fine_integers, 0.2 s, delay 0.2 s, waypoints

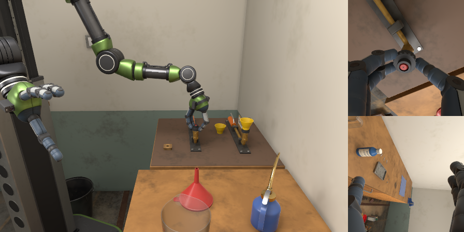R 486 -343 382, 93 -27 -24, 23 -7 97, 126, tips 0 -75 146, 12 74 147, -12 74 147. L 578 321 110, -8 3 -100, 94 -32 -9, 25, tips 0 21 145, 12 -21 146, -12 -21 147. Base. Camera 876 -668 582, -35 86 -38, 93 38 -1
48637,-34259,38157,15279,11507,9005,12610,0,-7491,14556,1151,7372,14670,-1152,7372,14670,57803,32107,11020,-24878,-17914,778,2477,0,2117,14506,1152,-2063,14627,-1152,-2078,14663,0,0,0

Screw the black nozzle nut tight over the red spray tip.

48610,-34314,38097,15304,11507,9016,12610,0,-7483,14560,1151,7360,14675,-1152,7360,14675,57679,32050,11029,-28926,-9794,381,1009,0,928,14109,1152,-1091,14330,-1152,-907,14331,-67,-17,3
